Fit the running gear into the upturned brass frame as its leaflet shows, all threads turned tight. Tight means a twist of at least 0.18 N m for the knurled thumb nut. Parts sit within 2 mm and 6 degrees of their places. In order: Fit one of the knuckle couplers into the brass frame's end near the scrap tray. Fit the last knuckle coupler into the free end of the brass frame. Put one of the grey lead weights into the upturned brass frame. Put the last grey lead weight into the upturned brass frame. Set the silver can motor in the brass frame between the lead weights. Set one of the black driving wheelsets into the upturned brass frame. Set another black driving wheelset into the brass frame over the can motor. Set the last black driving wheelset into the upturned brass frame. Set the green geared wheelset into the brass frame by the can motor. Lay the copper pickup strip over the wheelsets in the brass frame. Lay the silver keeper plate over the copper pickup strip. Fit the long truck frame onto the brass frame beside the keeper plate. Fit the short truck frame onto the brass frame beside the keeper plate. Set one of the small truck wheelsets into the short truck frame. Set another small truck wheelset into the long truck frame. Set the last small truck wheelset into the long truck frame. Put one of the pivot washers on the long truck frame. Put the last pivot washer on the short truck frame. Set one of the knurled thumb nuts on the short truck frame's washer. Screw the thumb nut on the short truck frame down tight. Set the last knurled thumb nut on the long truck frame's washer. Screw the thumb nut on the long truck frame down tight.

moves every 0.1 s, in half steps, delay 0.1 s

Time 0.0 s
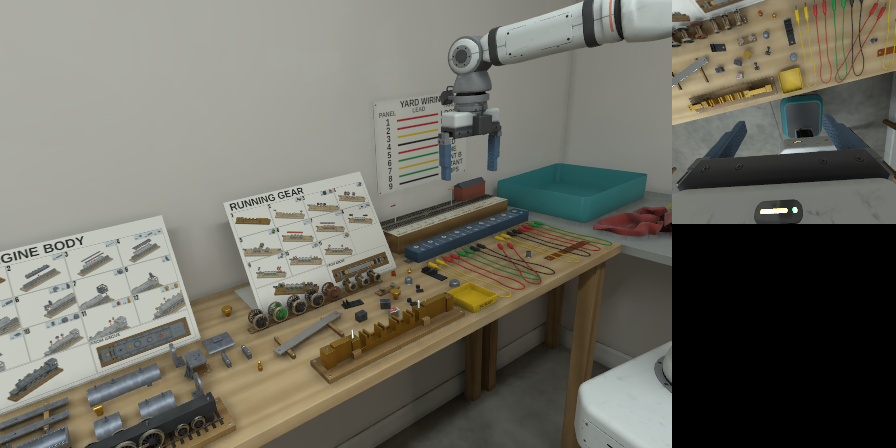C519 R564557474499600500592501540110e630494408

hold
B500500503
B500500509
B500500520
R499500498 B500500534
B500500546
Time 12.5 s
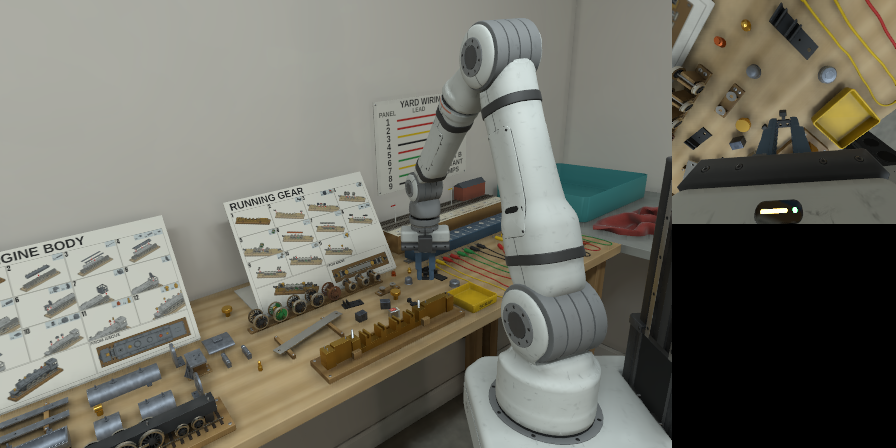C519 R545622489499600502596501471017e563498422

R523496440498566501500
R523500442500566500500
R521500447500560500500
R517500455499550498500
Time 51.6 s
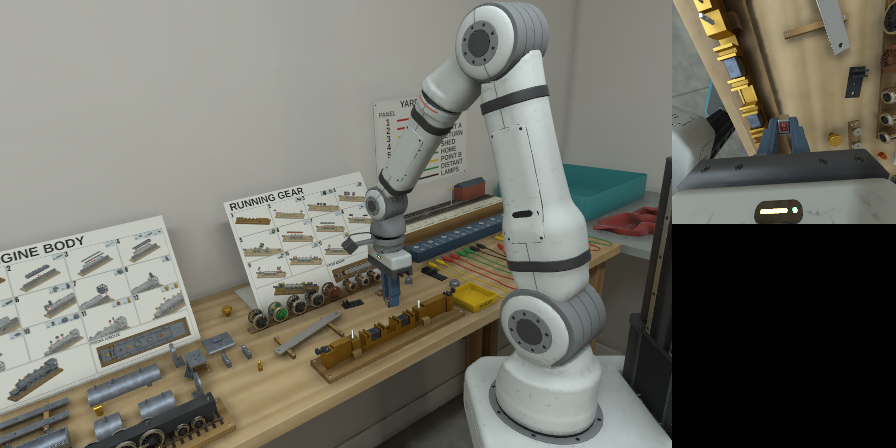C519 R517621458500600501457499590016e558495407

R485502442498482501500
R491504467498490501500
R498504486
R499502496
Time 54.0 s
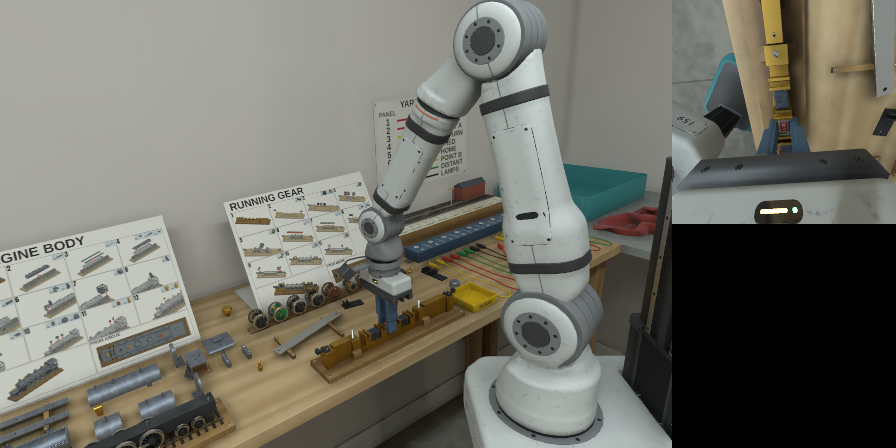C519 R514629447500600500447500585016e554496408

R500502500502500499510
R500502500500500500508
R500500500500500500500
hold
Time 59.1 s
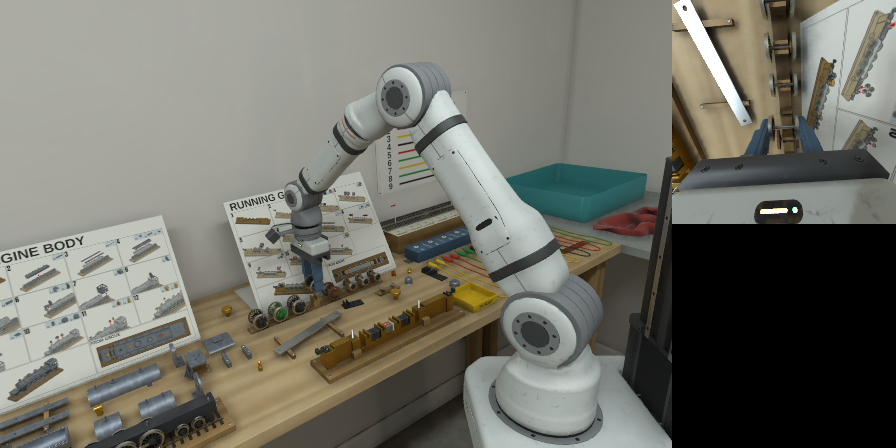C519 R476621487499600500446499584038e531511433

R573494453
R586498442
R592498439500502500500
R593498438
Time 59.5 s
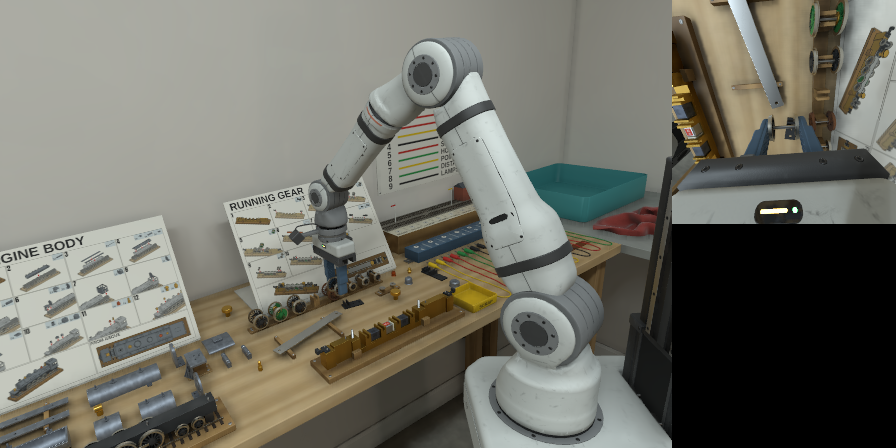C519 R494621476499600501446499584038e543502423

R595498437
R594500440
R592500441
R586500442
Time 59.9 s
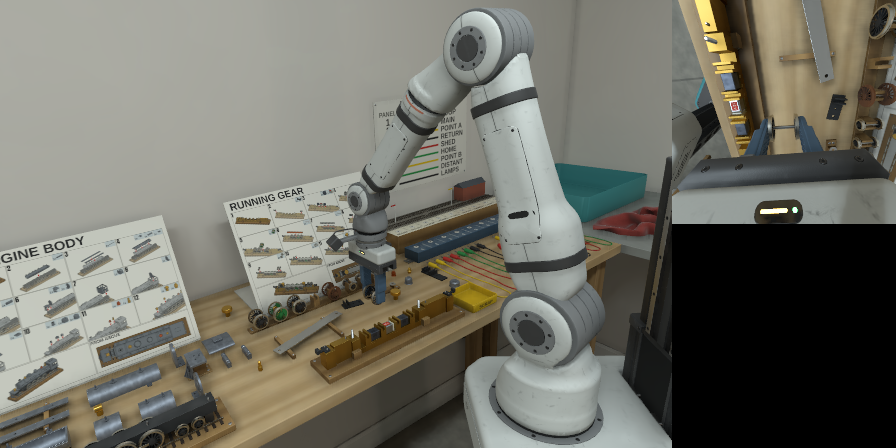C519 R514621463499600501447499585038e556496411

R574502451
R550502467
R526502483
R511502494
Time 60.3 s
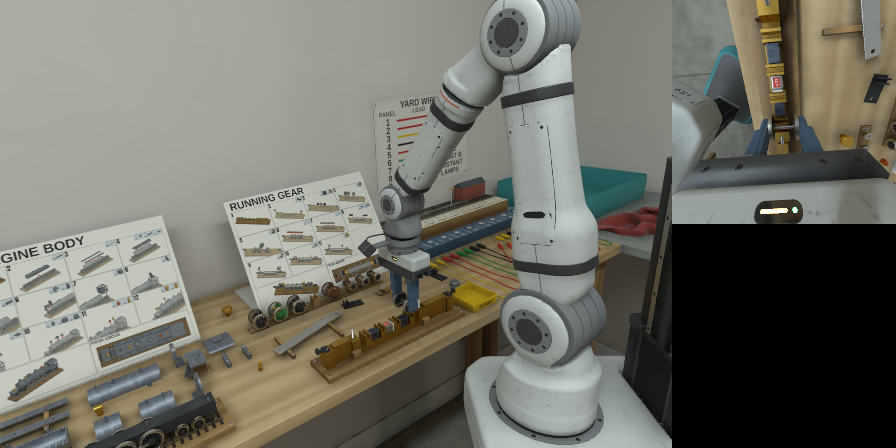C519 R526621455499600501447499584038e563494404

hold
hold
hold
R500508500
R500518500
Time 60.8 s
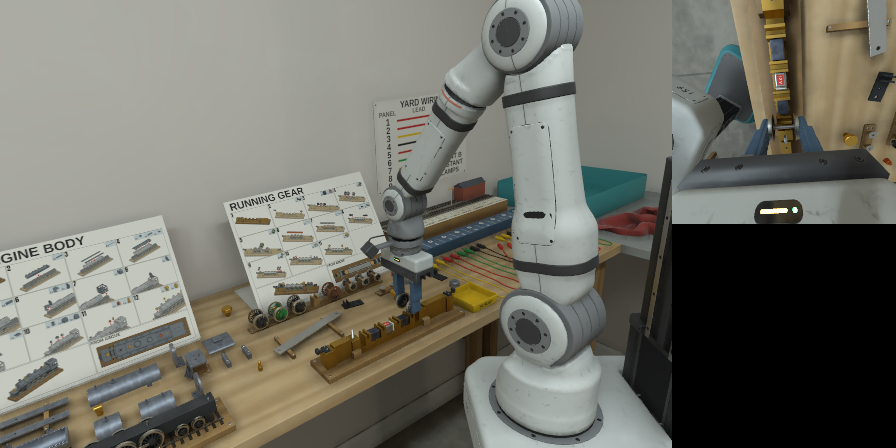C519 R526621455499600501446499584038e562494404

R500524500
R500522500
R500518500
R500514500
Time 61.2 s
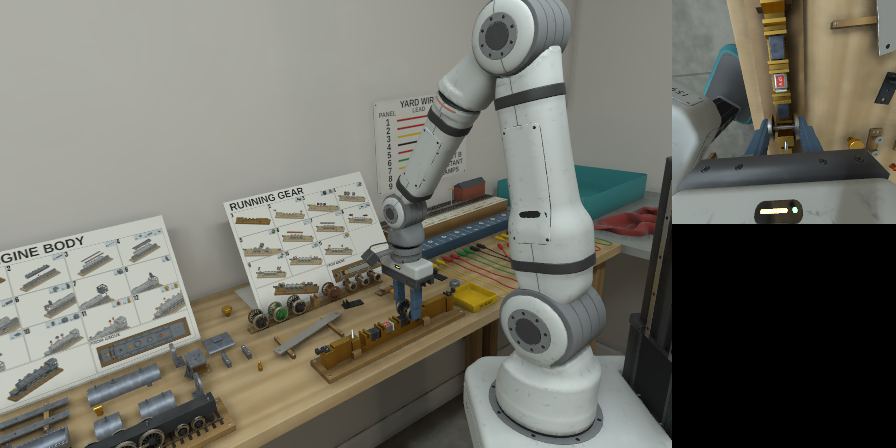C519 R527626455499600500447499584038e560495408

R500510500
R498506501
R500502500
hold
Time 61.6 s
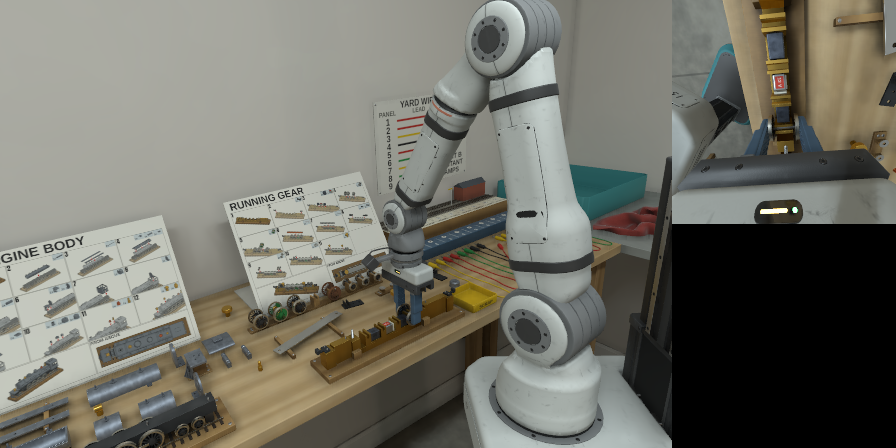C519 R526628455499600500446499584038e559495409

hold
R500500500500500500510
R500500500500500500507
hold
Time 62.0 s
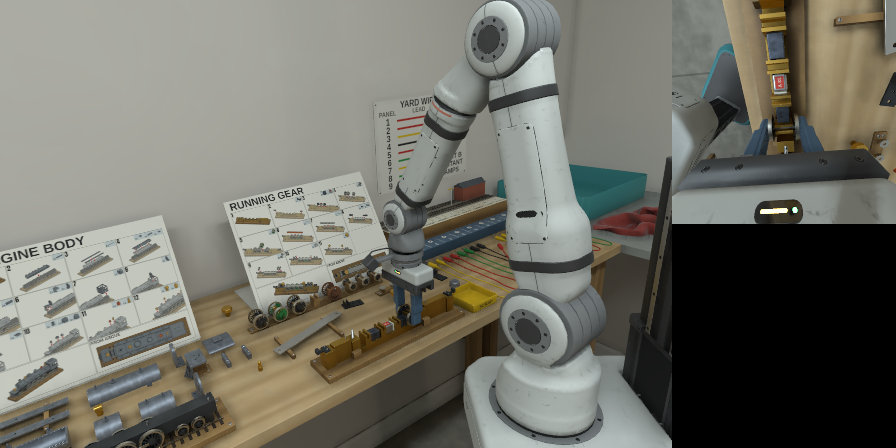C519 R526628455499600501447499584047e559495409

hold
hold
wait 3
R500488500
R500474500
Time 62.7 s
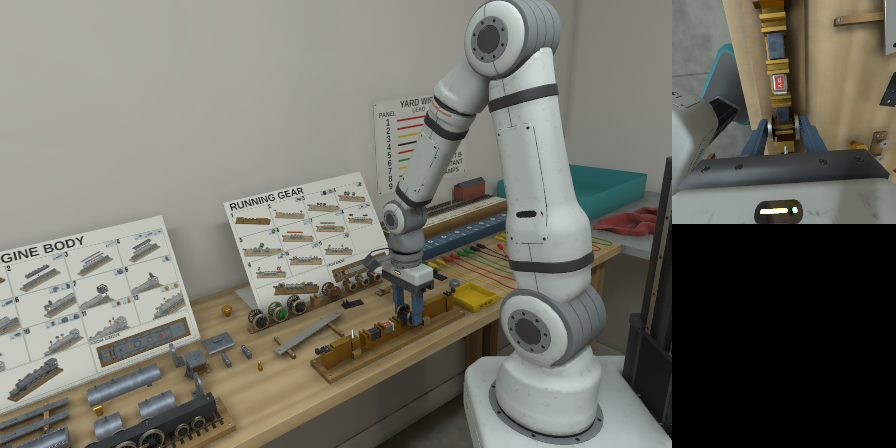C519 R526628455499600500447499584045e559495409

R499464498
R498462501500500500503
R496472501
R489484506
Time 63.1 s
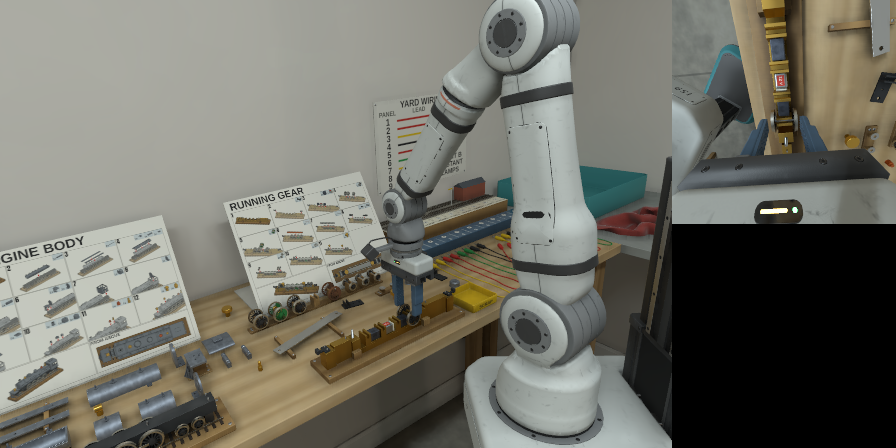C519 R526621455499600501446499584048e563494403

R467494515
R442500527
R418502537
R404500542
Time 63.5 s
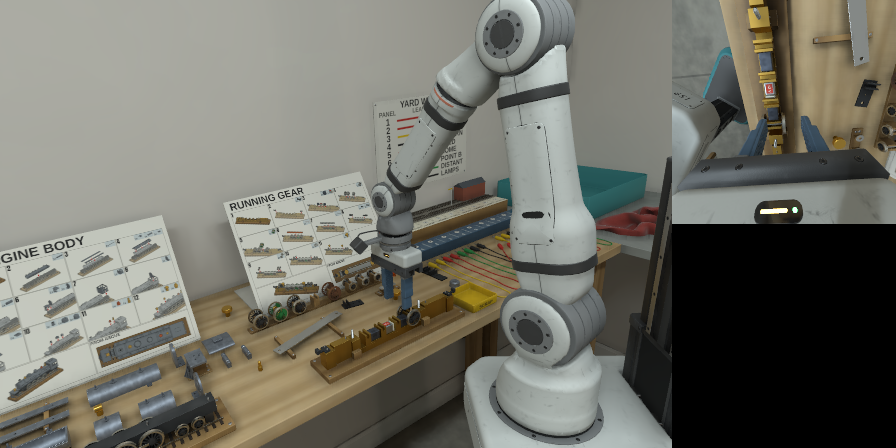C519 R517620459500600500447499585048e557495409

R398500544
R399500545
R399502545
R399504545
